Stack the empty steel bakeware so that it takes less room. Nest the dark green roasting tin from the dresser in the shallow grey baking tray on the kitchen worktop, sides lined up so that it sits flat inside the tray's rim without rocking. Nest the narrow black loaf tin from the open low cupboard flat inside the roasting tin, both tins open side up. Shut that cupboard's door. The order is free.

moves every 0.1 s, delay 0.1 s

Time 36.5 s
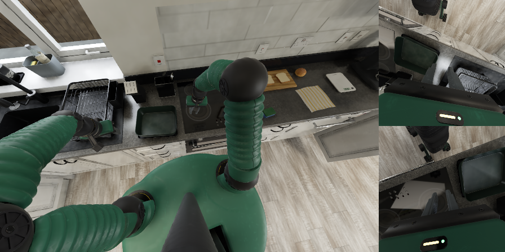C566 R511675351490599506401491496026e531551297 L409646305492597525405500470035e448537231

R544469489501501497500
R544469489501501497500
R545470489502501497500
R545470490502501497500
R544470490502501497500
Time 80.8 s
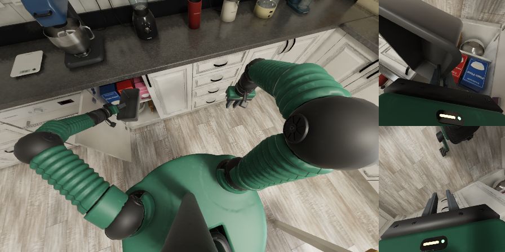C566 R557642340499599514400500499026e548538262 L388687374517563575406532494010e396589271

R502478499e500479502 L501476499e500479501
R501477499e500479501 L501475498e500478500
R501477499e500479502 L501476498e500479500
R501478499e500479502 L501477499e500480501
R501478499e500479502 L501476499e500479501
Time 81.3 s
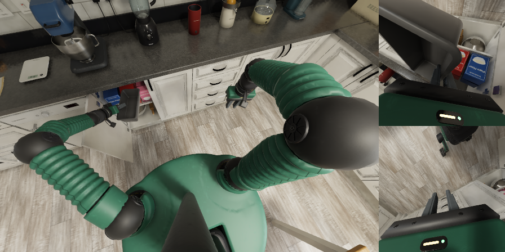C566 R557642340500599514400500499026e548537262 L387687374517563575406532494010e396588271

R501478499e500479502 L502476499e500479501
R501477499e500479501 L502475499e500479500
R501478498e500479502 L502476499e500480501
R501478499e500479502 L501476498e500479501
R501477499e500479502 L501476498e500479501
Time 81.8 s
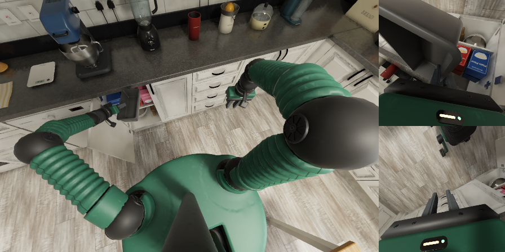C566 R557642340500599514400500499026e548538262 L388687374517563575406532494010e396589271

R501477499e500479501 L501476499e500479501
R502478499e500479502 L501476499e500480501
R502477499e500479502 L501475499e500479501
R501477499e500479501 L501475498e500478500
R501477499e500479501 L501476498e500479501
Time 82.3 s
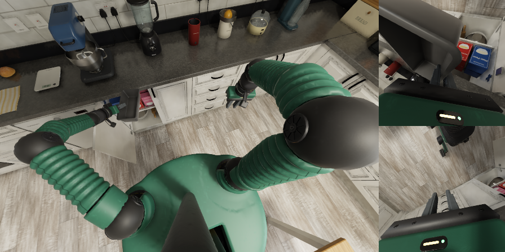C566 R557642340500599514400500499026e548538262 L388687374517563575406532494010e396589271

R501478498e500479502 L501476498e500479501
R501477498e500479502 L502475499e500479501
R501478499e500479502 L502476499e500480501
R501480499e500479503 L501478499e500482501
R501483499e500479505 L501481499e499484501
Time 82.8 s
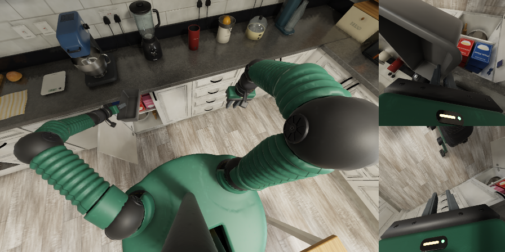C566 R557642340500599514400500499026e548538262 L388687374517563575406532494010e396589271

R501487499e500483505 L501485498e499487501
R501491498e500489503 L501489498e499492501
R501494498
L502495499
hold
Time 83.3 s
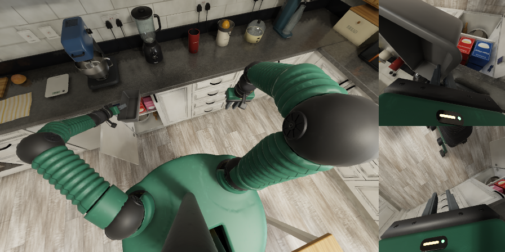C566 R557644340499599514400500499026e548537263 L387689374517563575406532494010e396589271

hold
hold
hold
B500504500
B500510500
B501516500
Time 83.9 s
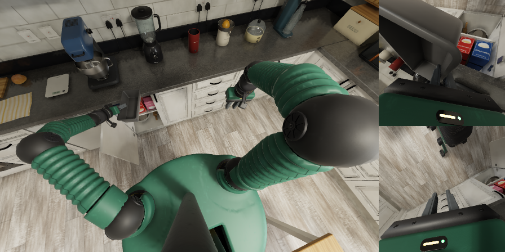C566 R556644340499599514400499499026e547537262 L387688374517563575405532494010e395589271

B502522500
B502529500
B503534501
R497497497 B503539501
B503545500
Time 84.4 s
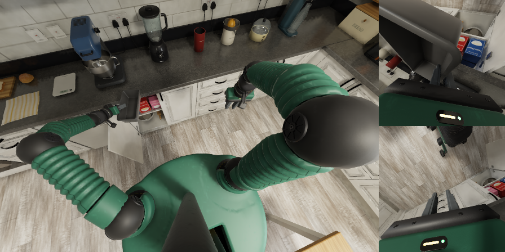C566 R556644340499599514400499499026e546537262 L386688374517563575405532494010e394589270

B504550500
B505554501
B504558501
B504561501
B505564501
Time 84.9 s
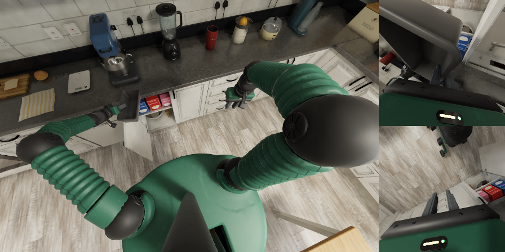C566 R556644340499599514400499499026e550537262 L387688374517563575406532494010e398589271

B506567500
B506569500
B505570501
B505571501
B506572501
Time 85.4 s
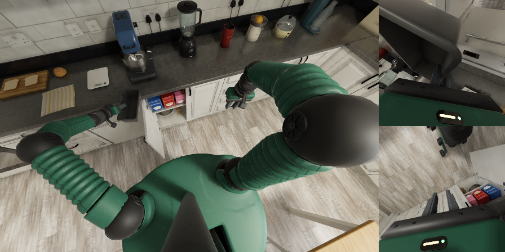C566 R557644340499599514400500499026e547537262 L387688374517563575406532494010e395589270

B506572501
B505570501
B505568501
B505567501
B505564500
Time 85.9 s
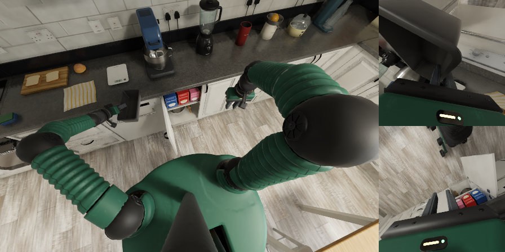C566 R557643340500599514400500499026e552537263 L388689374517563575406533494010e400589272

B505561500
B504557501
B504553501
B504549501
B504544500
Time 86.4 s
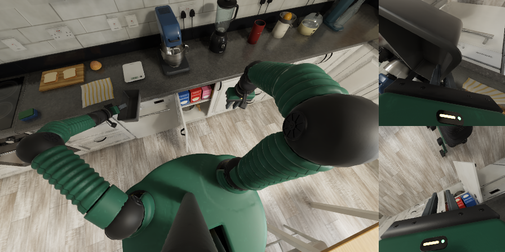C566 R558643340500599514400500499026e552537264 L388689374517563576406533494010e400589272

B503539500
B502533501
B502527500
B502521500
B501516500
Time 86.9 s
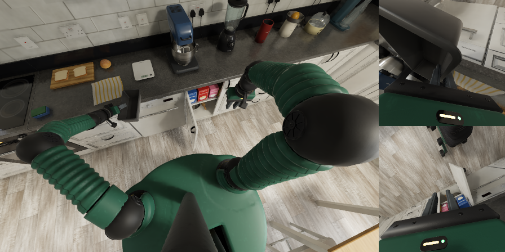C566 R558643340500599514400500499026e551537264 L389689375517563576406533494010e399589272

B501509500
B502504500
B507507500
B516517500
B525527500
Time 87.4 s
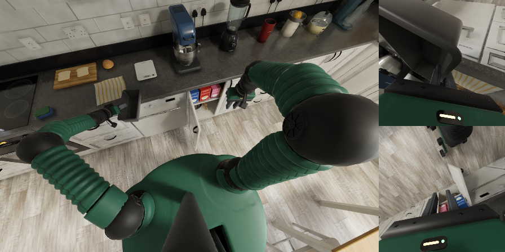C566 R557643340499599514400499499026e548537264 L388688375517563576405532494010e395589272

B533535500
B538541500
B540543500
B539541500
B535536500
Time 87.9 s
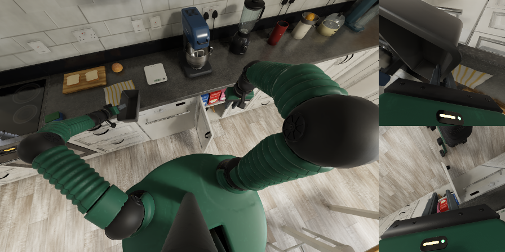C566 R556643340500599514400500498026e551537260 L387689374517563575406533494010e399590269

B528528500
B520519500
B510510500
hold
hold
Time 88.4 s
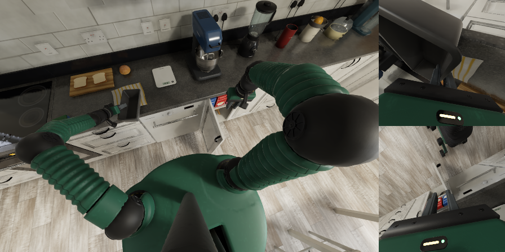C566 R559643340500599513400500499026e551537262 L390689374517563575406533494010e399588270

hold
hold
hold
hold
hold
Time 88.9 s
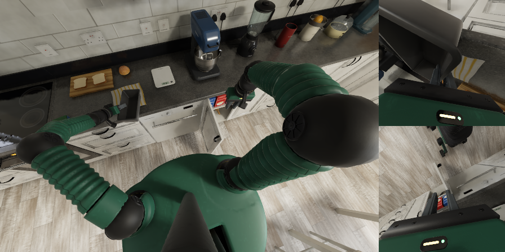C566 R557643340499599514400500499026e548537262 L387689374517563575406532494010e396589271

hold
hold
hold
R495520505501503500495 L504488491500498499500
R488542510501507500490 L506479483500497499500
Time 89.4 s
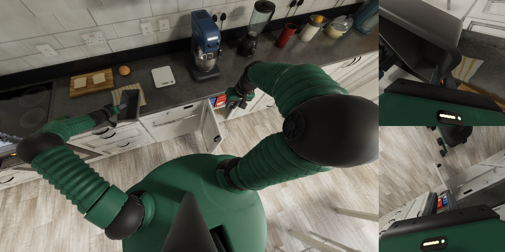C566 R557644340500599514400500499023e548537263 L388688374517563576406532494010e396589271

R486551511502508500500 L507475480500496499500
R486551511502508500496 L508476480500496499500
R486550512503508500500 L508475480501496500500
R485550512503508500496 L507475480501497500500
R485550511503508500500 L508476480500497499500
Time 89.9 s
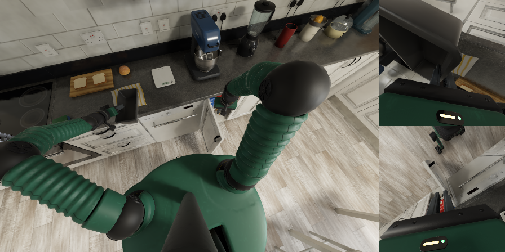C566 R549672347502599516401500514006e546542284 L390676364510563577406532486010e395577260

R486550511503509500494 L508476480500496499500
R486550512503509500500 L508476481500496499500
R488550511503508500500 L508476481500496499500
R492548509502506500500 L508477481501496499500
R498546506502504500500 L508477481501497499500
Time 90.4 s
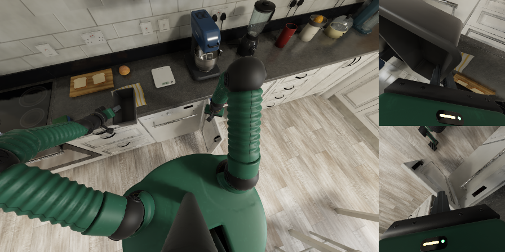C566 R541699353506598518404500528000e537558307 L393665354505564577408533479010e402563252

R504545504 L508478482500497499500
R508544502 L507478483500497500500
R509543501 L507478483500497500500
R509540501 L507480484501497499500
R506525500 L505487489501498499500
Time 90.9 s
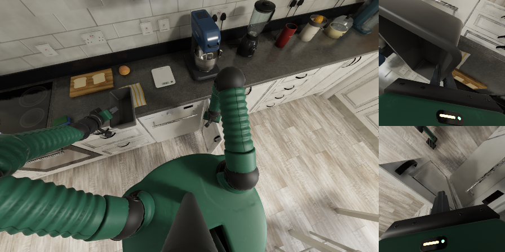C566 R543723355506598519405500531000e535578322 L396654345500564577409532473010e412551245

R503508500 L502494495
hold
hold
hold
hold
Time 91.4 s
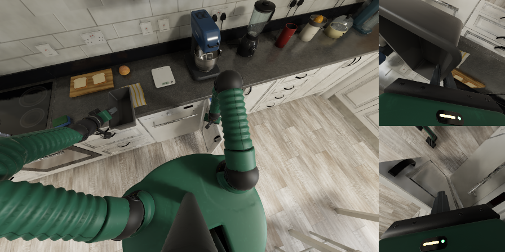C566 R544728356506598519405500531000e537584326 L396653343499563577410533472010e415549243

L502497498
L502496498
hold
hold
hold
R513499502501500500500
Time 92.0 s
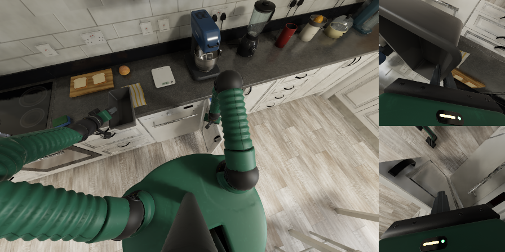C566 R544728356506598519405500531000e537584326 L396652343499563577410533472010e415549243

R526499504
R531499506502500499500
R532498507503500499500
R537498510504500499500
R538499512505500498500
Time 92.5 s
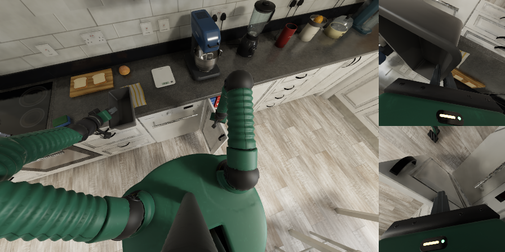C566 R558728359507597523405500530000e546585327 L396652343499563577410533472010e416549243

R539499515506500498500
R538498517507500498500
R537498520507501498500
R535498523507500498500
R534498525507500497500
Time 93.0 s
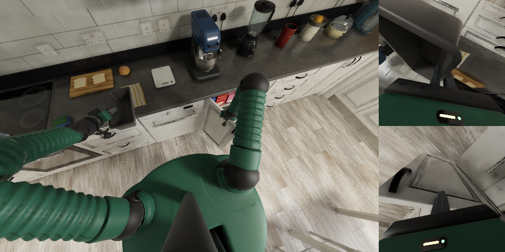C566 R577728368510594533405499530000e560588326 L396652343499563577410533472010e415549243

R532498527507500497500
R529498530507500498500
R526498531507501498500
R523498533507500498500
R522498534507500498500
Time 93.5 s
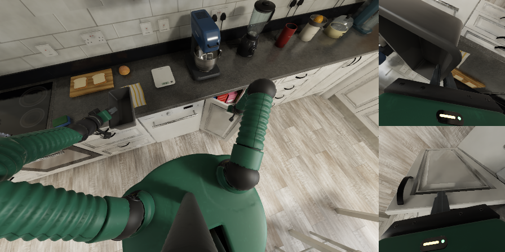C566 R593728384514589544405500531000e570594326 L396652343499563577410533472010e415549243

R519498536507500498500
R515498538507500498500
R513497539507500498500
R510497538506500498500
R506497535506500498500
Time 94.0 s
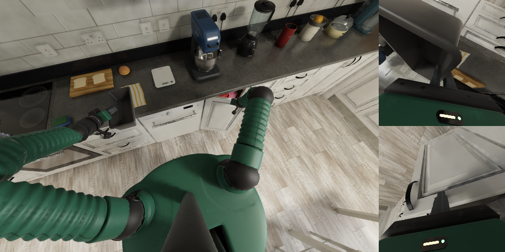C566 R602728405517583554405500530000e575605326 L396652343499563577410533472010e415549243

R502497530505500498500
R500498524
R499498519502500499500
R499497517502500500500
R499497517502500500500
